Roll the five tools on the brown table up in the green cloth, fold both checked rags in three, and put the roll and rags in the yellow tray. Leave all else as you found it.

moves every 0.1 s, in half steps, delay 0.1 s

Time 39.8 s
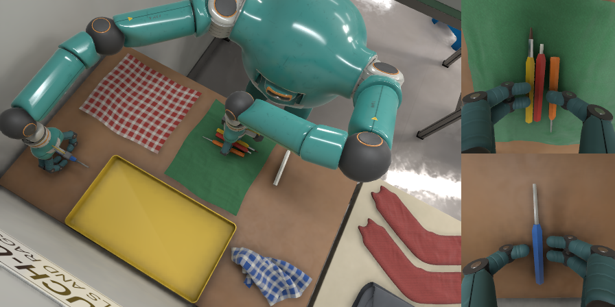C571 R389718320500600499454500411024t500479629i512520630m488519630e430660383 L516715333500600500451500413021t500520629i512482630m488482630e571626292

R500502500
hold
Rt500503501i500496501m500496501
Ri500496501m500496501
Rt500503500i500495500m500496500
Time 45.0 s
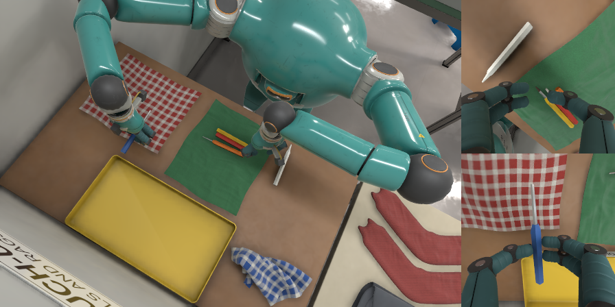C571 R447695328499600501591501458011t500485629i512512630m488513630e427648399 L537705321500600500404500470025t500521629i512480631m488480630e598626282

R552504502500464500500 L516500493500516500500
R555506502500464500500 L514500492500518500500
R557506501500464500500 L516500490499518499500
R555508502500464500500e505498479 L516500490499516499500
R557508501501464499500 L514500492500516500500
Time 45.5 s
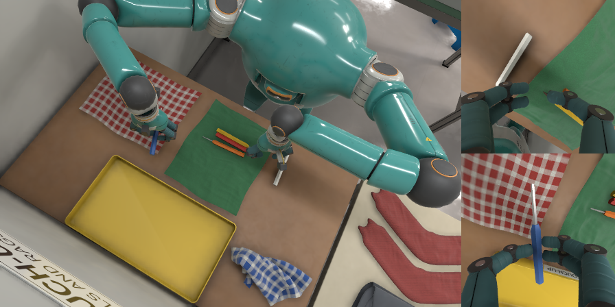C571 R462696329500600500600500492011t500485629i512512630m488513630e428649394 L541705319500600500401500486025t500521629i512480631m488480630e603628281

R557506501501464499500 L516500493500518500500
R557508501500464500500 L516500493500518500500
R554508501499464499500 L514500492500516500500
R554506501499464499500 L514500492500516500500
R555506502500464500500 L514500492500518500500
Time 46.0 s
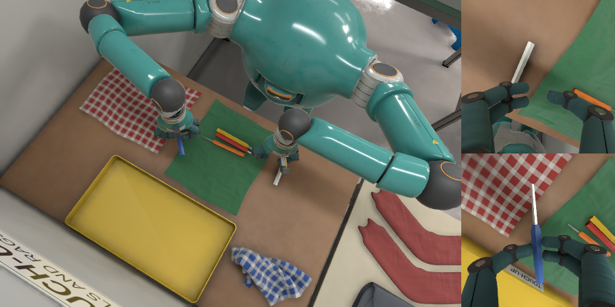C571 R477698329500600500597500526011t500485629i512512630m488513630e430650386 L545705317499600500400499502025t500521629i512480631m488480630e609629280

R557508501500464500500 L516500493500518500500
R557508501501462499500e516500459 L516500493500518500500e517500503
R557506501501464499500 L516502493500516500500e520498503
R557506501500464500500 L516504493500516500500
R557508501499464499500 L516508493499516499500
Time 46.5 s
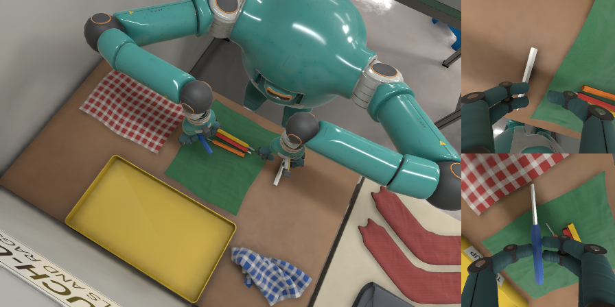C571 R493700330500600501582500557011t500485629i512512630m488513630e434651375 L550705315499600500402499518025t500521629i512480631m488480630e614630280

R557508501499462499500 L514514495499518499500
R555510502500464500500 L513518496500518500500
R551518498500468500500 L511518497500516500500
R545528495501474499500 L511518497500514500500
R537534495501482499500 L509516497500512500500
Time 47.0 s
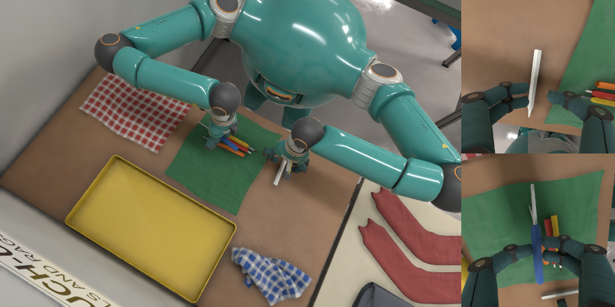C571 R508703330499600500559500581011t500485629i512512630m488513630e441653363 L553709313499600500406500534025t500521629i512480631m488480630e618633279

R527534496499488499500 L507514499500510500500
R517526497499492499500 L504510499500506500500
R510516499500496500500
R504508499 L500502500
hold
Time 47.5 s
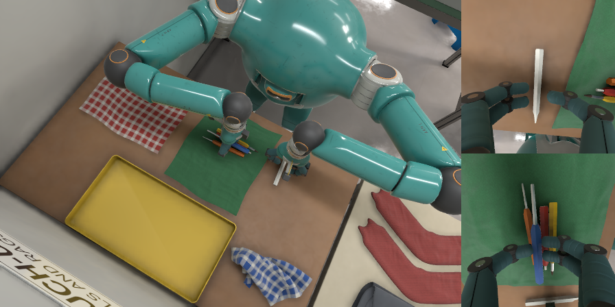C571 R514711329500600500549500587011t500485629i512512630m488513630e445658357 L555712313499600500409499541025t500521629i512480631m488480630e619635279

hold
hold
R500500500 L500502500500502500500
R500502500 L500504500
R500506500 L500510500
R500508500500498500500 L500514500
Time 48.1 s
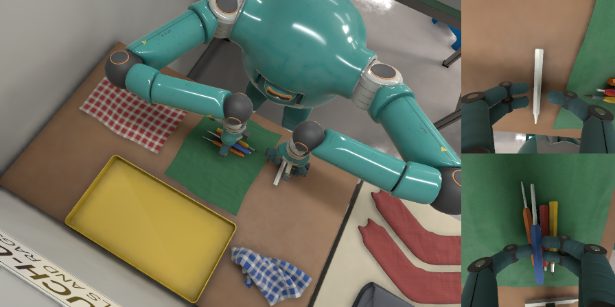C571 R515711329500600500549500587011t500485629i512512630m488513630e445659357 L555712313499600500409499541025t500521629i512480631m488480630e619635278

R503508500 L500518500501500499500
R503508500 L501518501
R500510500 L500518500
R500508500 L500516500
R500506500 L500512500499500499500
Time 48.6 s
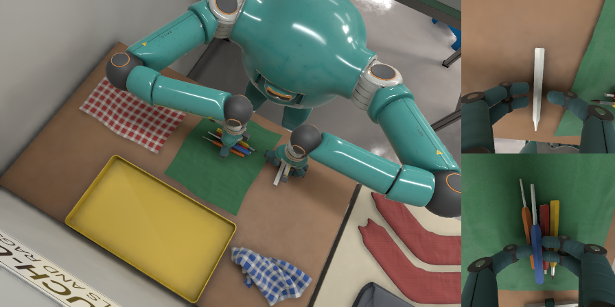C571 R515714329500600500548500588011t500485629i512512630m488513630e445660357 L555717313500600501409500541025t500521629i512480631m488480630e618638277

hold
L500502500
hold
hold
Rt500502499i500498499m500498499
Rt500499500i500499500m500499500
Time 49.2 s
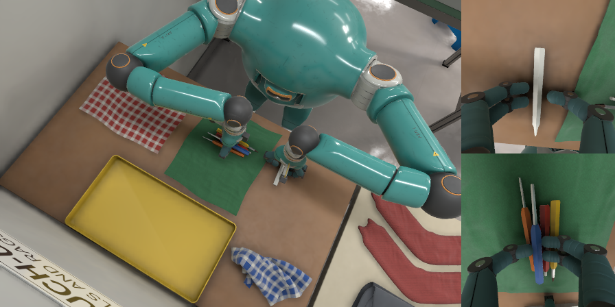C571 R515714329500600500548500588011t500485629i512512630m488513630e445661357 L555718313501600500409501541025t500521629i512480631m488480630e617639277

Rt500498500i500502500m500502500
Rt500497500i500503500m500503500
Rt500495500i500507500m500507500
hold
hold
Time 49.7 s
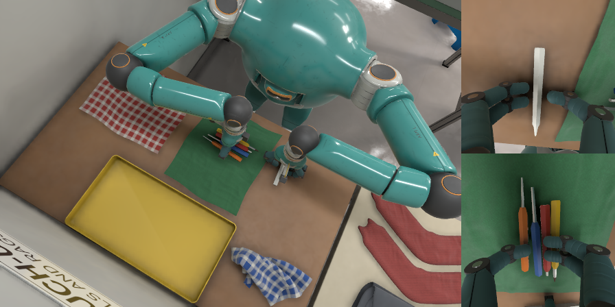C571 R515714329500600500548500588019t500481629i512517630m488517630e445661357 L555718313501600500409501541025t500521629i512480631m488480630e617639277

hold
Ri500501500
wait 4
L500502500
hold
L500504500
hold
hold
Lt500496500i500504500m500504500
Lt500495500i500505500
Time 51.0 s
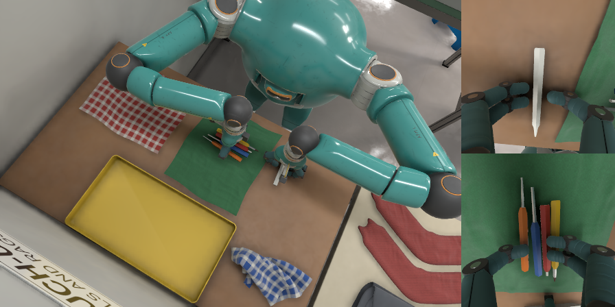C571 R515714329500600500548500588024t500479629i512520631m488520630e445661357 L555719313500600500409500541024t500521629i512480630m488480630e617639277

Lm500504500
Lt500497501i500505501m500504501
Lt500498501i500504501m500504501
Lt500498501i500505501m500504501
Lt500497500i500505500m500505500
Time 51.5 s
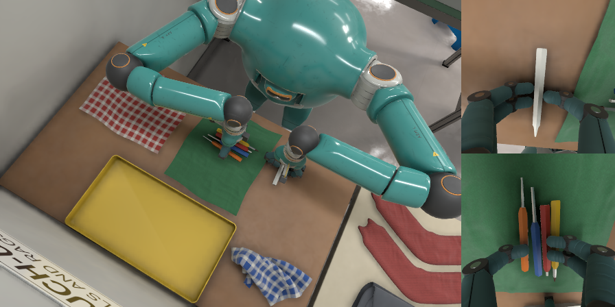C571 R515714329500600500548500588024t500479629i512520631m488520630e445661357 L555719313500600500409500541013t500516629i512486631m488486631e617639277

Lt500501500i500502500m500505500
L501502499t500500499i500501499m500501499
Lt500498498i500502498m500501498
L500502500t500496498
Lt500495498i500503499m500502499
Lt500496499
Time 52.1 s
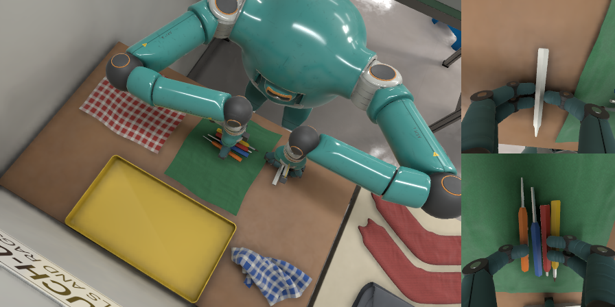C571 R515714329500600500548500588024t500479629i512520631m488520630e445661357 L555719313501600500409500541010t500516629i512489630m488488630e617639277

hold
hold
R500494500 L500496500m500503499
R500486500 L500488500
R500482500 L500484500
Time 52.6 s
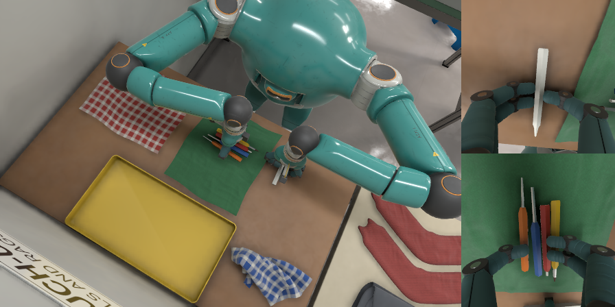C571 R515714329500600500548500588024t500479629i512520631m488520630e445660357 L555718313501600500409501541009t500515629i512489631m488488630e617639277

R500482500e501480501 L500482500
R500482500e501480501 L500484500
R500484500e497488503 L500484500
R500490500
hold
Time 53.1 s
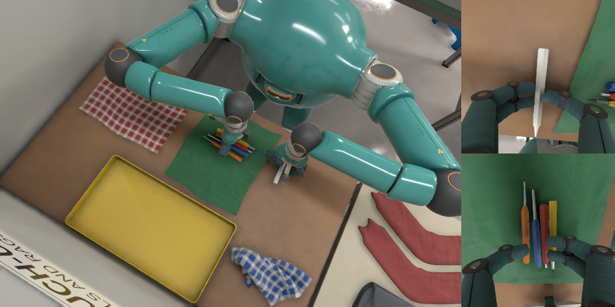C571 R515709329500600500548500587024t500479629i512520631m488520630e446656357 L555714313500600500409500541009t500515629i512489631m488488630e618637278

hold
hold
R499500501 L497496500500498500500
R496496501 L497490500500494500500
R493492501 L494480500500490500500
R490488501 L490472501501484501500
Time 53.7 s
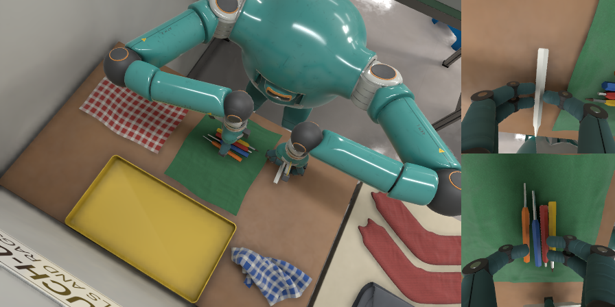C571 R515708329500600500548500587024t500479629i512520631m488520630e445656357 L555713313500600500408500540009t500515629i512489631m488488630e618636278

R487484504497500500500 L484466504501476501500
R483480505 L480466505500472500500
R479478507 L473478510500468500500
R476480507 L469490514500464500500e465480504
R474484505 L467498515500464500500
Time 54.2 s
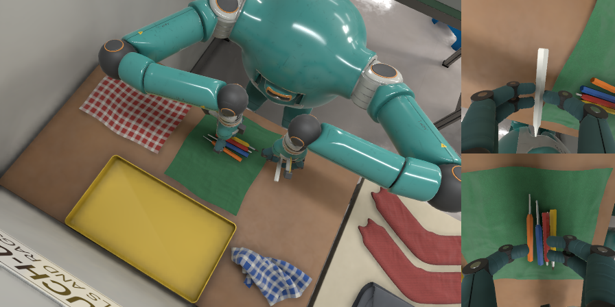C571 R511704330500600499549501587024t500479629i512520631m488520630e442653361 L550705314500600500402500518009t500515629i512489631m488488630e615632279

R473488507 L467500518500464500500
R470494510 L467500518501464501500
R467498509 L466500517500464503500
R469498508 L466500517499464501500
R469498508 L466500517500464500500
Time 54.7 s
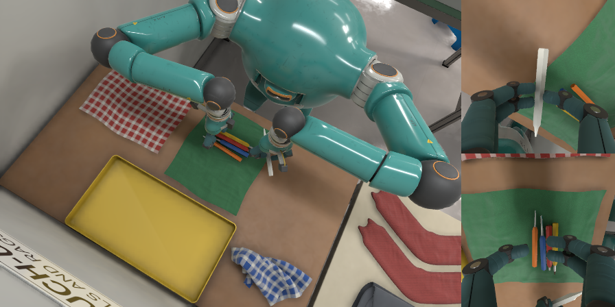C571 R503701332500600499548501587024t500479629i512520631m488520630e437652369 L541705319500600500401500484009t500515629i512489631m488488630e603629280

R467498509 L466498517500462500500e459486512
R467500509501500501500 L467500518500464500500e459484515
R467500509 L467500518501464501500
R467498509 L467500515501464501500
R467498509 L467500515500464500500
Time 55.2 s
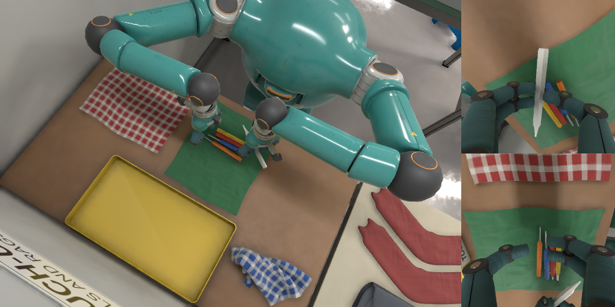C571 R494701334500600500548500587024t500479629i512520631m488520630e433653377 L532705323500600500413500451009t500515629i512489631m488488630e592626284

R467498509 L466500517500464500500
R467500509 L467500518500464500500
R467500509 L469500517500464500500
R469498508 L469506517500466503500
R473498507 L470514515500472503500
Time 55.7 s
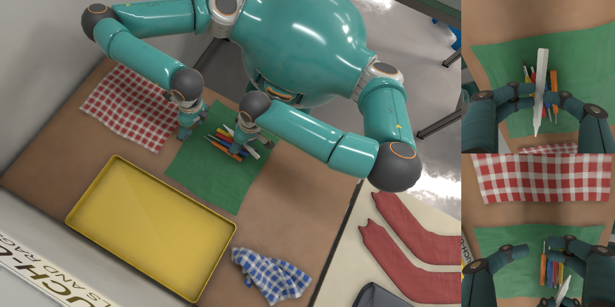C571 R485700337500600500548500588024t500479629i512520631m488520630e429653387 L523705328500600500434501425009t500515629i512489631m488488630e582624288

R479500507 L474524514500478500500e466500517
R483500505e498490518 L480530511500484500500
R489498503e500490511 L486524508500490500500
R493498501 L491516506500494500500
L496508501
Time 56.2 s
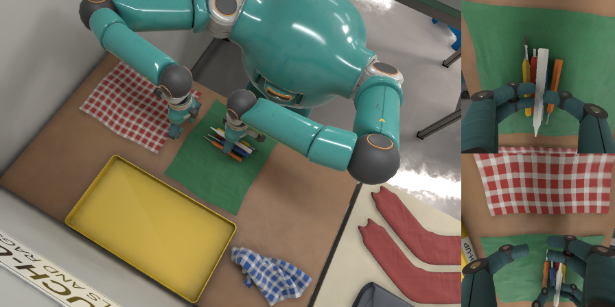C571 R479700338500600499548501587024t500479629i512520631m488520630e428651393 L517711331500600500450500414009t500515629i512489631m488488630e574625291

hold
hold
hold
L500502500
L500504500
L501508501
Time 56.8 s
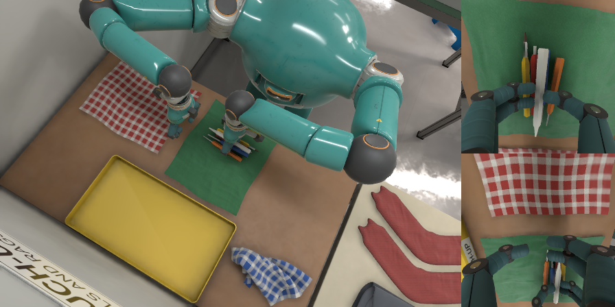C571 R479700339500600499548501587024t500479629i512520631m488520630e428651393 L516712331500600500451500413009t500515629i512489631m488488630e573625291

L501510501
L500510503
L500510503
L500510500
L500506500
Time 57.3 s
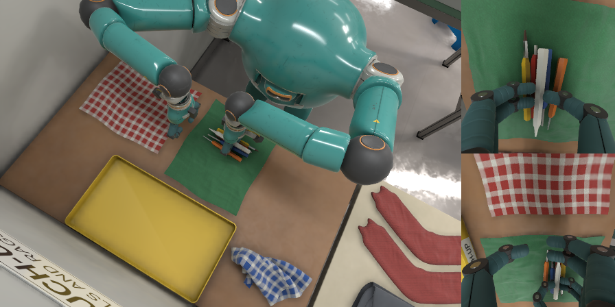C571 R479700339500600499548501587024t500479629i512520631m488520630e428651393 L516714332500600500451500413009t500515629i512489631m488488630e572626291

L500502500
hold
hold
Lt500498499i500502499m500501500
Lt500500499i500501500m500500501
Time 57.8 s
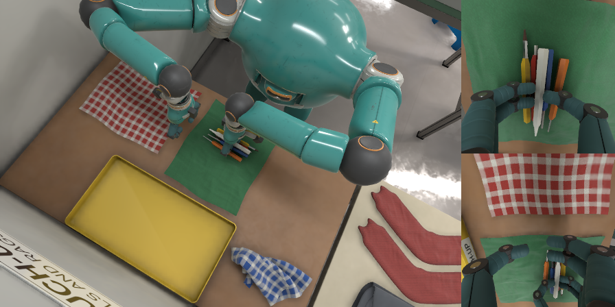C571 R479700339500600499548501587024t500479629i512520631m488520630e428651393 L516715332500600500451500413009t500515629i512489631m488488630e572627291

Lt500502500i500498500m500498500
Lt500503500i500497500m500497500
Lt500504500i500495500m500496499
Lt500505500i500493500m500494500
Li500494500m500495500
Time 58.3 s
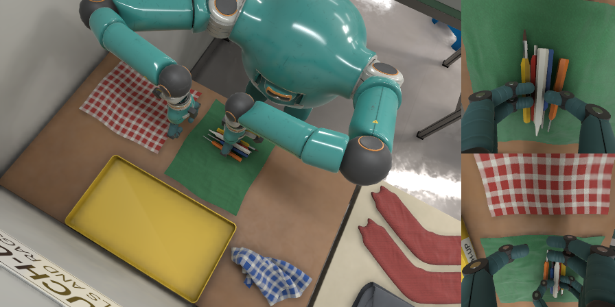C571 R479700339500600499548501587024t500479629i512520631m488520630e428651393 L516715332500600500451500413015t500518629i512486631m488486631e572627291

Lt500502500m500496500
Lm500498500
hold
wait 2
L500492500
L501480499
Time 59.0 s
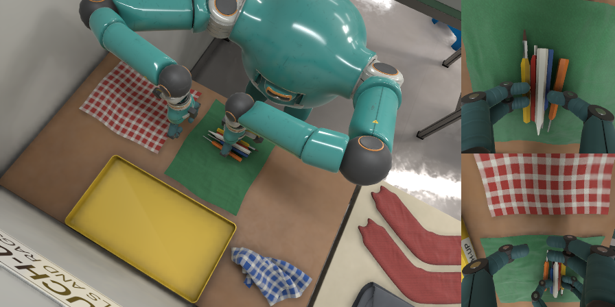C571 R479700339500600499548501587024t500479629i512520631m488520630e428651393 L516715332500600500451500413024t500521629i512480631m488480630e572627291

L504462496
L509452492t500503500i500496500m500496500
L522454473t500512501i500488500m500488500
L533464454i500487501m500487501
L542476440t500509501
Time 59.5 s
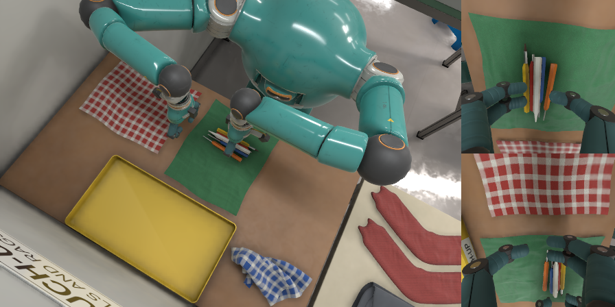C571 R479700339500600499548501587024t500479629i512520631m488520630e428651393 L519704328500600500451500413036t500528630i512474631m488474631e578623290

L546484436t500504501m500495501
L545486440
L537488450e558498488
L526490464
L514494478
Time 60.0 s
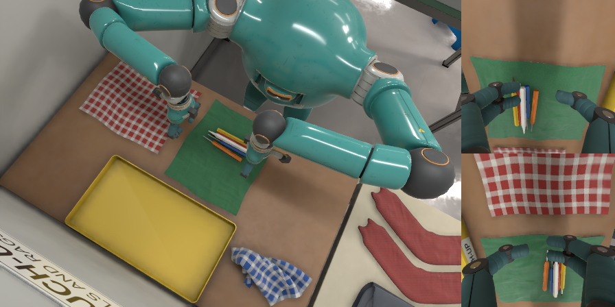C571 R479700338500600499548501587024t500479629i512520631m488520630e428651393 L531700312499600500451500413050t500534631i512467632m488467632e596623284

L507498490
L501500496
hold
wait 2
L500500500t500505505i500495505m500495505
Lt500515512i500482513m500482513
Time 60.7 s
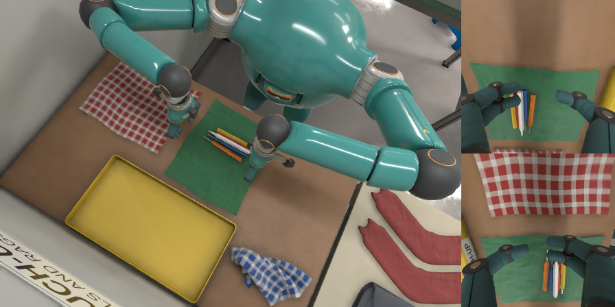C571 R479700339500600499548501587024t500479629i512520631m488520630e428651393 L532700310500600500451500413050t500534631i512467632m488467632e600623284

Lt500529515i500473515m500473515
Lt500534510i500470510m500470510
Lt500522504
Lt500514499i500487500m500487500
Li500493499m500493499
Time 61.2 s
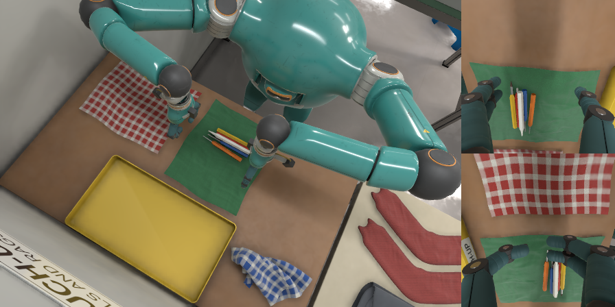C571 R479700339500600499548501587024t500479629i512520631m488520630e428651393 L532700310500600500451500413122t500571647i512432647m488432647e600623284

hold
Rt500500501m500501501
Rt500494506i500507506m500506506
Rt500480514i500523515m500523515
Rt500459517i500542517m500541517
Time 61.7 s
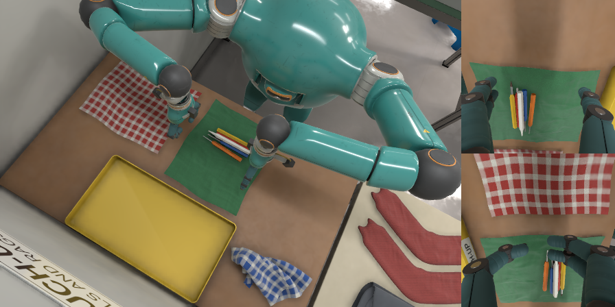C571 R479700339500600499548501587030t500476633i512523634m488523634e428651393 L532700310500600500451500413126t500575646i512426647m488426646e600623284

Rt500455511i500546510m500546510
Rt500469503
Rt500483498i500516498m500517498
Rt500493498
Ri500502499
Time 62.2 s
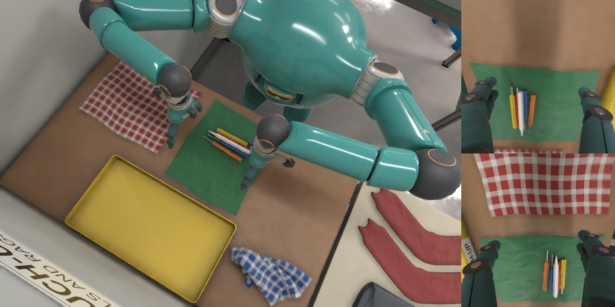C571 R479700339500600499548501587126t500427646i512572647m488573647e428651393 L532700310500600500451500413126t500575646i512426647m488426646e600623284

B499499500
B491496500
B477491500
B464486500
B458484500
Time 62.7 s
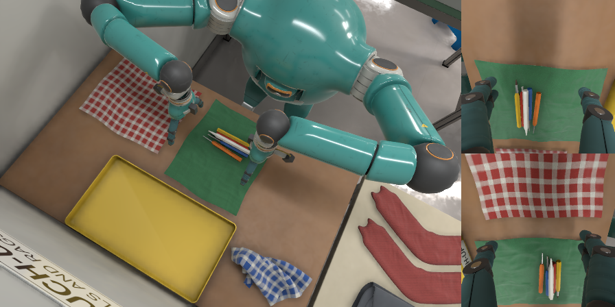C571 R480700344500600500548500587126t500425645i512574647m488574647e428651397 L533700316500600500451500413126t500575646i512426647m488426646e600623288

B461486500
B474491500
hold
hold
hold
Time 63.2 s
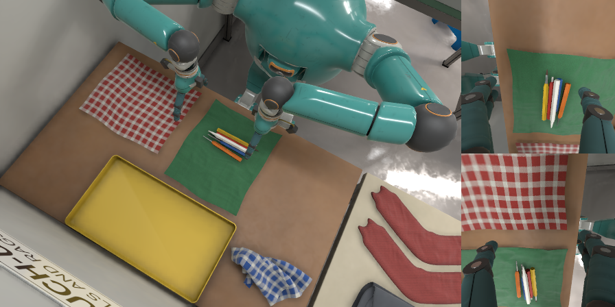C571 R482700360500600499548501587126t500425645i512574647m488574647e431651415 L535699332500600500451499413126t500575646i512426647m488426646e603623305

hold
hold
hold
hold
R503502500t500506500i500494500m500494500 L500502500t500494500i500506500m500506500
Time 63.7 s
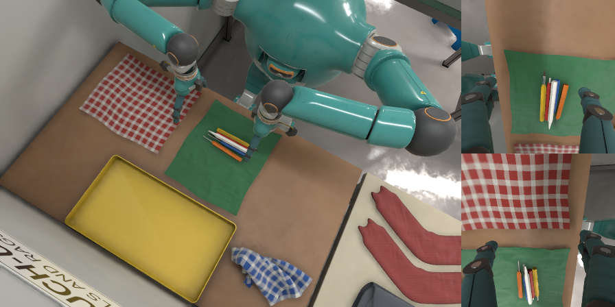C571 R482700359500600499548501587126t500425645i512574647m488574647e431651414 L535700331500600500451500413126t500575646i512426647m488426646e603623304

R508502500t500512500i500488500m500488500 L501502504t500488500i500512500m500512500
R516504499t500512500i500488500 L503504506t500489500i500512500m500512500
R523506497t500510499i500489499m500490499 L504506507t500490500i500511500m500511500
R527506496t500507500i500489500m500490500 L504508510t500493500i500511500m500511500
R530508496t500506500i500489500m500489500 L506508511t500494500i500511500m500512500
